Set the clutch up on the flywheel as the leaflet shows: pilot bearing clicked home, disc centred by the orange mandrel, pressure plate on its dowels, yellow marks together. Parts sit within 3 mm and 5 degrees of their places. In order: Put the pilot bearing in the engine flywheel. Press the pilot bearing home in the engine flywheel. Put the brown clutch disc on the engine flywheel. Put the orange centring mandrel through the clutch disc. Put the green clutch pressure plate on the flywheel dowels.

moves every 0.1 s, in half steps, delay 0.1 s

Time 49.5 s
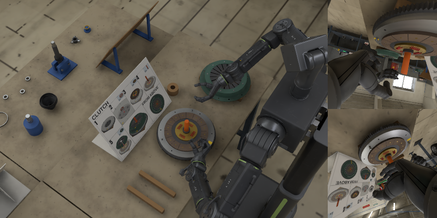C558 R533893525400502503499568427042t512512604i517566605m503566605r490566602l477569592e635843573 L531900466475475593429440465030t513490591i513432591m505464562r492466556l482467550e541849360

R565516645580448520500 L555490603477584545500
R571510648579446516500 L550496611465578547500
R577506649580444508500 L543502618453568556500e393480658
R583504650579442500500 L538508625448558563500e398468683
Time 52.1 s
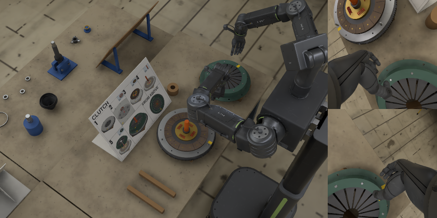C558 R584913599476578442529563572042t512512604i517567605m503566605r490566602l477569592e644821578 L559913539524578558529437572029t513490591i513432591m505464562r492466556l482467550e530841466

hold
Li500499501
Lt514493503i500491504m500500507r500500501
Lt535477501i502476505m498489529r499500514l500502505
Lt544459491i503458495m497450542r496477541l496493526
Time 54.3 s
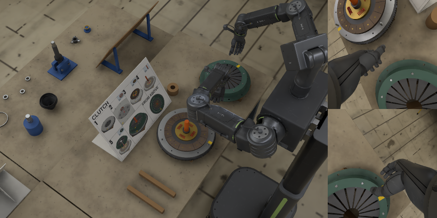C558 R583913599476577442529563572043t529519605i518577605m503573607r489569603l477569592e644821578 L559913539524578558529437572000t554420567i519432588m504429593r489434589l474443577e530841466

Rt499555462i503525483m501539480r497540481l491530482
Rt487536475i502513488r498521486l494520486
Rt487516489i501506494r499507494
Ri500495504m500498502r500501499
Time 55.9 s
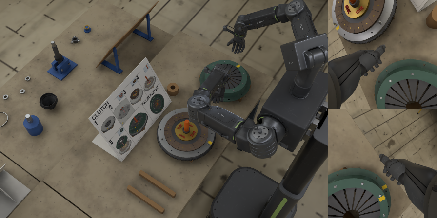C558 R583916599476577441529563572000t554580567i520568588m504571593r489566589l473558577e643823578 L560916539524578558529437572000t554420567i519432588m504429593r489434589l474443577e531844466

R500566490 L503568505e543562498
R499560492 L502564502e543554498
R501550492 L502554500e536540499
R499540492 L502542498
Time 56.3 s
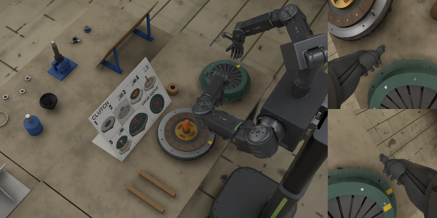C558 R583927598477578442529563572000t554580567i520568588m504571593r489566589l473558577e638829577 L560927541523578558529437572000t554420567i519432588m504429593r489434589l474443577e538854465

R498524488 L506526503
R494512485 L507512509
R494502483 L506504513500500500500
R495500481500500500500 L508500513
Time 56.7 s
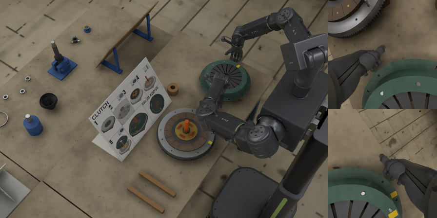C558 R583933597476578442529563572000t554580567i520568588m504571593r489566589l473558577e635832577 L560933542523578559529437572000t554420567i519432588m504429593r489434589l474443577e542857466

R495498479 L508498513
R495498479 L506498513
L505498509
L504498503
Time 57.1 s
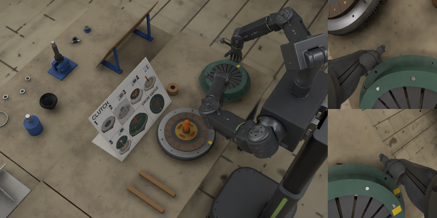C558 R582933594476578442529563572000t554580567i520568588m504571593r489566589l473558577e635831577 L561933545523578558529437572000t554420567i519432588m504429593r489434589l474443577e545857468

hold
Ll500499500
hold
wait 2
Ll499500500
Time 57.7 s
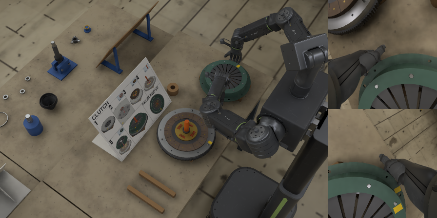C558 R581933593476578442529563572000t554580567i520568588m504571593r489566589l473558577e635831577 L562933545523578558529437572000t554420567i519432588m504429593r489434589l473442576e546857469

R500496498
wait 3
R502494498 L500496498
R503492496r501500500 L500492498
R501482494 L499484496
R498470490 L498472490
R489446476500502500500r500498499e523478506 L487448476500502500500l501500500
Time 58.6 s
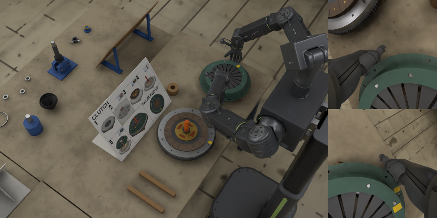C558 R581932593476578442529563572000t554580567i520569589m504571593r489567590l473558577e635831577 L562932545523578558529437572000t554420567i519432589m504429593r489434589l473442576e545857469

R484422459502504500500i499496499 L473424462500506500500i500502499
R481404437502516500500i499493498m500499500r500493497 L451404446500518500500i500506497e411448458
R484398415504526499500i499491497r500492496 L437400434500528502500r501507497e405420460
R488408401502536498500i500490496m501498500r500491496 L425408432498538502500i500509496r501508496e408398464
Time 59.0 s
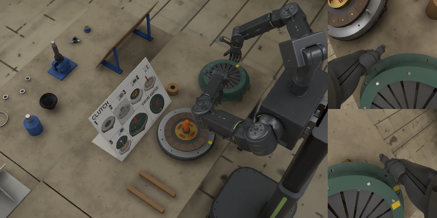C558 R579924589474577442531564570000t554580567i520574590m504572593r489572591l473558577e641826578 L558925542525577558531436570000t554420567i520427590m504428594r488429591l474442576e535853463

R489418397502540498500i500489496m501498500r500490495 L419416435498542502500i500509495m500502499r501509496e418394464
R488428393502542498500i500489496r501489495 L416424439496544499500i499510495r500510495
R484432388502544498500i499490496r501489494 L414428439496546499500i499510495m500501500r500510495
R479434382500544498500i499491496r501489494 L414430437496546501500r500511494e448428444
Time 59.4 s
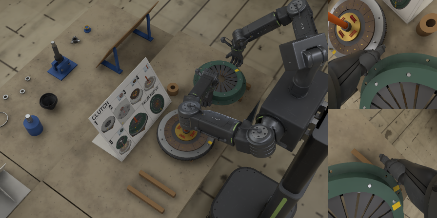C558 R576912573462577449545564562000t554580567i520570589m505570593r489570590l473558577e646820578 L546913532537577552546436561000t554420567i520429588m504430593r489430590l474442576e521839455

R476436375500544498500m499500500r500489494 L415432435498546502500i500509497m500499500r501511494e455428449
R473440371500542498500r500489494 L415436433498544502500r501511494
R471446368501542496500 L417442435498544502500
R469452366501542496500e408494494 L420446440498544502500r500510495
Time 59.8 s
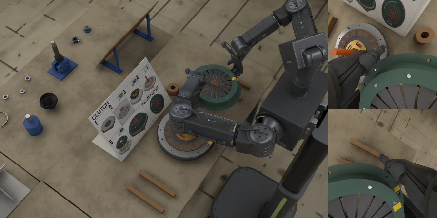C558 R572903555450577460559564549000t554580567i519567587m504570593r489567589l473558577e643818579 L532904522549577541560436548000t554420567i519432587m504429593r489432589l474442576e512829445

R467456366501544496500i500493498r501490495e391490488 L422450442498546502500e480460459
R466460365500544498500e378484480 L425454444498544502500r500509496e484452461
R462462365500542498500r501491496 L427458445497544504500
R460468365500542498500 L431462445497544504500r501509497
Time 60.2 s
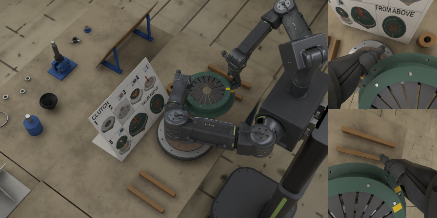C558 R566898534442577473570564533000t554580567i519567588m504570593r489565588l473558577e628817577 L519898512558577528570436532000t554420567i520432588m504429593r489434588l474442576e508823435

R458472364499542496500r500492497e355498442 L433466448497544504500
R456476364498542498500e351488425 L437470448499544504500i499508498
R453480366498542498500e353482411 L441474449499542504500
R453484368498540498500e367486403 L445478451499540504500r500508497
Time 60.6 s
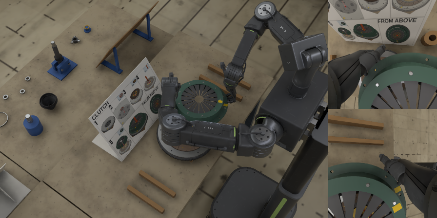C558 R558894514437577488575564515000t554580567i519568588m504570593r489565588l473558577e605817569 L508895504563577513575436515000t554420567i519432588m504429593r489435588l474442576e506820429

R452486372498538498500e380480397 L448482454499538504500
R458488389498532498500r501492497e402488400 L458486459499534504500
R466490406498528498500e426492416 L467486467499530504500i500509497r501508497
R476492432498520498500r501492498 L480486475499522504500
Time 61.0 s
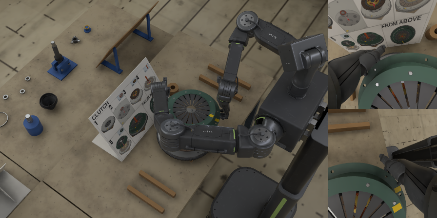C558 R550894494436577502577564499000t554580567i519568588m504570593r489565588l473558577e585815553 L498894495564576499576436498000t554420567i519432588m504429593r489434588l474442576e506820424

R485490453498514498500i500492497 L488486484499514506500r501508497
R494490475
hold
Li500508496
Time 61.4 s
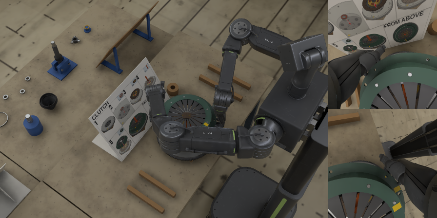C558 R546894485437577508576564491000t554580567i520568588m504570593r489567589l473558577e578815544 L495895491564576493576436491000t554420567i519433588m504429593r489434589l474442576e506820422

hold
Rr500491496
Rr500490496 Lr500509496
R507502497 L508494503i500507497
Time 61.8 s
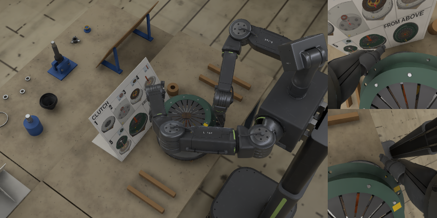C558 R546894485436577508576564491000t554580567i520568588m504570593r489567590l473558577e578815544 L494895491564577493576436490000t554420567i520433588m504429593r489433589l474442576e506820422

R508524499498502500500r500490495 L509514505501502506500
R510548500 L511538508i500506497
R508566501 L511556508501502506500
R508574501 L509564505r501509495
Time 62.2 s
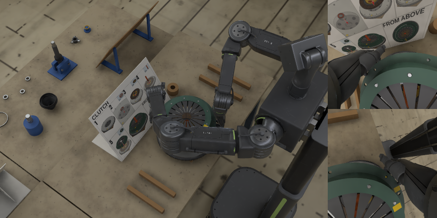C558 R546898485436576509576565491000t554580567i520567588m504570593r488566589l473558577e577818544 L495899492563577492576436490000t554420567i520433588m504429593r489434589l474442576e506822423

R506574499 L508568503
R507566497i500493498e509566495 L506560501501500506500
R507554497e512564498 L506548501r500509496
R506540499r501491495 L508536501i499507497
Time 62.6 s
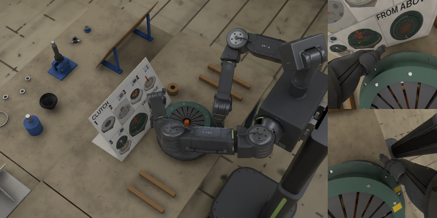C558 R546910486436576509576565490000t554580567i519567588m504570593r488566589l473558577e577828542 L495910492563577492576436489000t554420567i520432588m504429593r489434589l474442576e507829426

R506530499i500493497 L508526503
R506520499 L506516501
Ri499493497
Rr501491496
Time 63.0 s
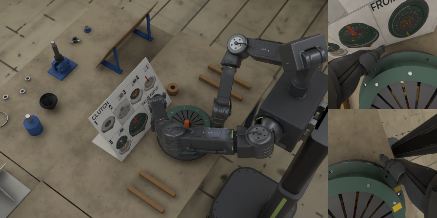C558 R546919485436576509576565490000t554580567i520567588m504570593r489566589l473558577e579835541 L495919492563577492576436489000t554420567i519432588m504429593r489434589l474442576e508833428

hold
hold
R506492499500500498500i500494497 L505486505
R504494501 L505488507
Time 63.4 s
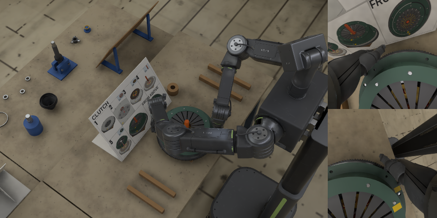C558 R546920485436576509576565490000t554580567i519567588m504570593r489566588l473558577e579836541 L495920492563577492577437489000t554420567i519432588m504429593r489434589l474442576e509834428

R504498501 L505492507501502504500
R504500499500500498500 L505494505503502505500
R505500497503500496500 L506494503505500505500
R505498497507502497500r500491496 L504492501507500505500
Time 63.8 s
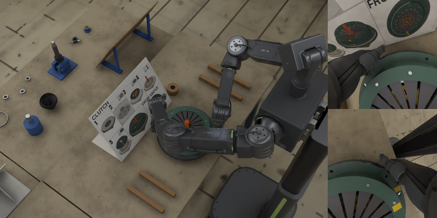C558 R546921486436576510575565491000t554580567i520568588m504569593r489566588l473558577e579836541 L495921493563577492576437488000t554420567i519432588m504429593r489434588l474442576e509835429

R505496497509502497500m500502501 L504492499510500503500m500500501
R503496496509500497500 L504490499510500501500
R503496496507500497500i499493496m501504502 L504490501510500501500
R503496496507500497500m501505502 L506490501508498501500i500507497r500508497
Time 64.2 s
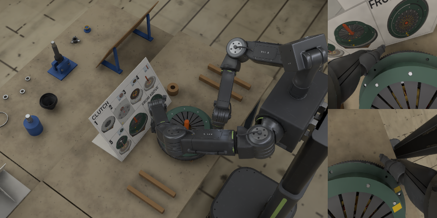C558 R546922485436576514576565494000t554580567i520568588m504568592r489566589l473558577e578837538 L495921492563578496577438485000t554420567i519433588m504430592r489435589l474442576e509835427

Rm500506503 L506490501506498503500m500498502
Rr500492497
Ri500494497m500507503 L506490501502500502500m501498503
Rm500508504r500493497 Lm501497503
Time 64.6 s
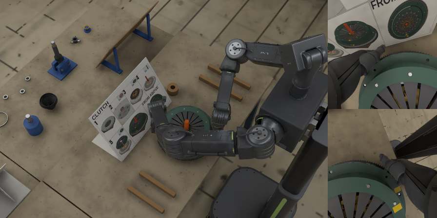C558 R546922485437576516576564495000t554580567i519567588m504567592r489565588l473558577e577837537 L495922492563578499577438483000t554420567i519433588m504431592r488435589l474442576e508835425

Lr501507497
Ri500494498m500509504
R504496501m500509504 L506490503i500506497m500496503
R506496499i499495498m500510504 L504492503
R508498499r501493497 L501492504
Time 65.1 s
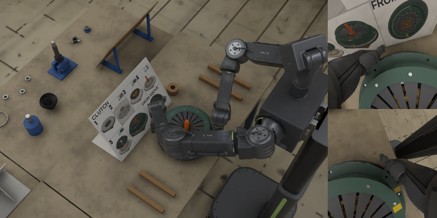C558 R546922485437576516577564495000t554580567i519567588m504568592r488565589l473558577e577837537 L495921492563578499577438483000t554420567i519433588m504431593r489435589l474442576e508835425

R510498500m500511504r501494497 L499492504m500495503
R510500498i500495497 L499492504r501506496
R512500498m500512504 L497494504m500493503
Rm500513504
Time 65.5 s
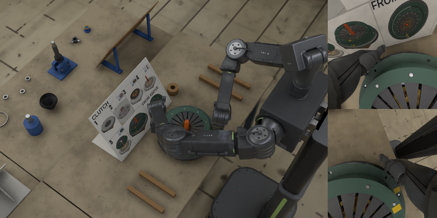C558 R547922485437576516576564495000t554580567i519567588m504568593r489565589l473558577e577837537 L495922492563578499577438483000t554420567i519434588m504432593r489436589l474442576e509836426

R510500500 L495494503i500505496m501491503
R508502499i500495497m500514503 L495496503i500505496r501505497
R508504499m500515502 L493498503m501490503r501504497
R510506500i501496498m500516502 L491500503m500489503
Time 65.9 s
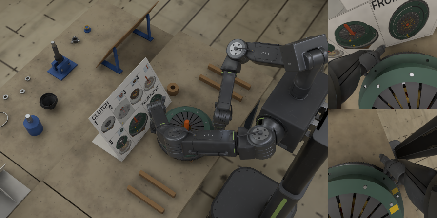C558 R548922485437576515576564495000t554580567i519566588m504567593r489565588l473558577e577837537 L494922492563578499577438483000t554420567i519433589m504433593r489436589l474442576e509836426

R514506498m500517502r500495498 L490500502m500488503
R518506499i501497498m499518503 L490498502i500505497m500487503r500504497
R521502497i500502501m500501500r501500500 L490500500i500498501r500503498
R523490497i500504502m500490498r500505502 L486490502i500496503m500504499r499497502
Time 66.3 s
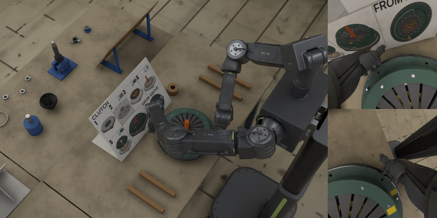C558 R550923485437576516577564495000t554580567i520563586m504583596r489560586l473558577e577838537 L492922493562578499577439483000t554420567i519438585m504422595r490439586l474442576e509837427

R523472497m500489498 L484472502i500496503m500508498r499496503
R520450499m500492499r499504502 L483450504r499496502
R518434499e496456516 L481434503i500499500
R516422498 L479420503i500499500
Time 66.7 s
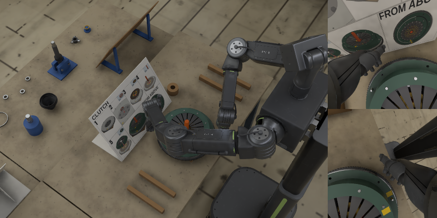C558 R553918484437576515577564495000t554580567i520567588m504571594r489565589l473558577e578837538 L489918493562578499577439483000t554420567i519433588m504428594r489435589l474442576e509835428

R514416498e494442513 L475408502
R512422498e491434507 L471402504
R508436499e490436500 L471404504
R506456501e492452497 L475418504
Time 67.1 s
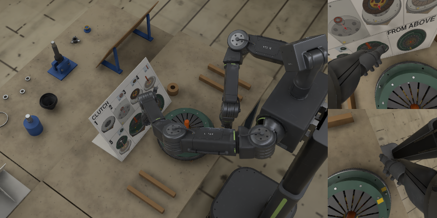C558 R555907484437576515577564495000t554580567i520567588m504570594r489566589l473558577e577827541 L485905494562579499577439483000t554420567i519433588m504429594r489434589l474442576e507829426

R504474501e496468499 L481436503
R504488501e498488498 L490456502
hold
hold
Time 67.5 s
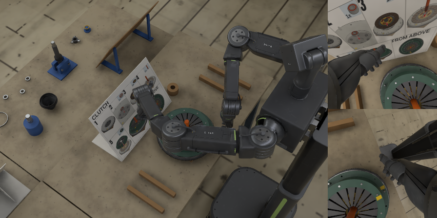C558 R555901484437576516577564495000t554580567i520567588m504570594r489566589l473558577e576821540 L481894494562578499577439483000t554420567i519433588m504429594r489434589l474442576e506823426

hold
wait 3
R504500503
R506500503 L506496503
hold
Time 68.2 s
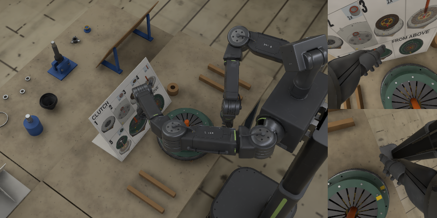C558 R555901484437576516577564495000t554580567i520567588m504570594r489566589l473558577e576821540 L481893494562578499577439483000t554420567i519433588m504429594r489434589l474442576e506823426

hold
L504498501
hold
hold
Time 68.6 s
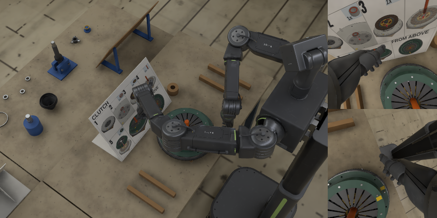C558 R555901484437576516577564495000t554580567i520567588m504570594r489566589l473558577e576821541 L481893495562578499577439483000t554420567i519433588m504429594r489434589l474442576e506823426

hold
hold
hold
hold
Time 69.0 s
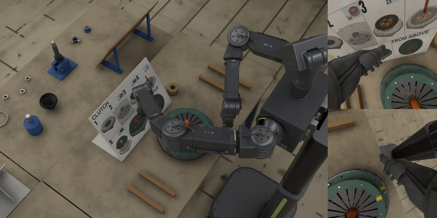C558 R555901484437576516577564495000t554580567i520567588m504570594r489566589l473558577e576821541 L481893495562578499577439483000t554420567i519433588m504429594r489434589l474442576e506823426

hold
hold
hold
hold
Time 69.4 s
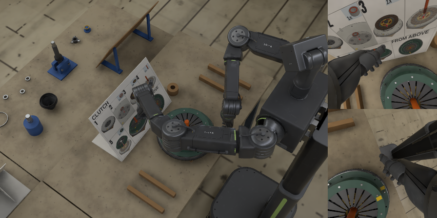C558 R555901484437576516577564495000t554580567i520567588m504570594r489566589l473558577e576821541 L481893495562578499577439483000t554420567i519433588m504429594r489434589l474442576e506823426

done
